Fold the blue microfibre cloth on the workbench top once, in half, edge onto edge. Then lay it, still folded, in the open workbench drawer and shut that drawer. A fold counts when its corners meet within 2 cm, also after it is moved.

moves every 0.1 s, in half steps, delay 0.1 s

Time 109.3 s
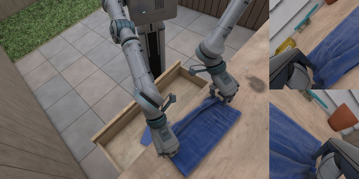C556 R502653283491599495547500412015t515524621i515573623m506536586r492531578l482532570e468601388 L556652328500600499444501583016t515477622i515428623m507463586r491468578l482468570e592572415

Rt501500501i500499500r500500499e503486501 Le502496495
R499506498500500500500m500500499r500500498l501500499 Li500499499
Rt500501500i500499500m500500498r500500497
Lt500500501
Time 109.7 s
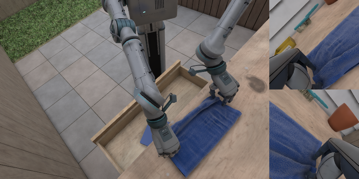C556 R502653283490599495547500412015t515524622i515572623m506536586r492531578l482532570e468599388 L556652328500600499444501583016t515477622i515428623m507463586r491468578l482468570e592572414

Li501498500
Li500499500m500501499r500501499
R502506499 L499506498r500501498l501500500
R504506499 L499506496m500501498l501500499
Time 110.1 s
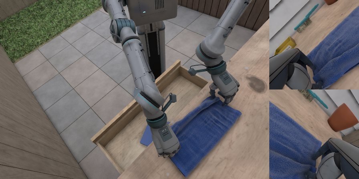C556 R502653283490599495547500412014t515524622i515572623m506536585r492531577l482532569e468599388 L556652328500600499444501583016t515476622i515427622m507464586r491469578l482468570e592572415

Rt501501500 L499506496
Lt501500500i500500501
Rm500500501 Lr500500498
Lt501499499
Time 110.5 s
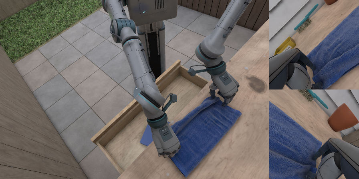C556 R502653283490599495547500412014t514524622i515571623m506536585r492531577l482532569e468599388 L556652328500600499444501583016t514477622i515427623m507464585r491469577l482468569e592572414

Lt501497500i500503500
Rt502507499i501493499m500500499 Lt502490498i501509499
Rt502514496i502485497m500499496r500499496l501500498 Lt502483496i502517497m500501496r500501496l501500498
Rt503521493i503478495m501498496l501499496 Lt503477492i503524494m500502496l501501496
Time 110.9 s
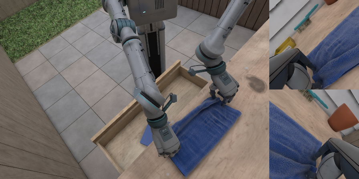C556 R502653283490599495547500412010t514527621i515568623m506536585r492531577l482532569e468599388 L556652328500600499444501583009t515472621i515432623m507464584r491469576l482468568e592572414

Rt503518494i503482495m501498496r500499496 Lm500502496r500501496l502501496
R500502500i502487496m500499496r500499496l502499496 Lt501486495m500501496r500501496l502500496
Rt502512496i502487496m500499496r500499496l501500496 Lm500501496r500501496l501500496
Rm500499496r500499496l501500496 Lt501486495i502515496m500501496r500501496l501500496
